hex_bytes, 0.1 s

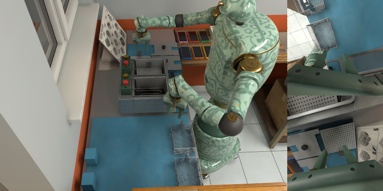R -22 1083 1374, 1 100 -1, -100 1 -4, 50. L 145 1030 788, 1 100 0, -88 1 47, 50. Base. Camera 1226, -1 75 66, 100 1 0

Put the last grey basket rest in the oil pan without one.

74C83E8518008008008CA8008008008008008008AE800800800
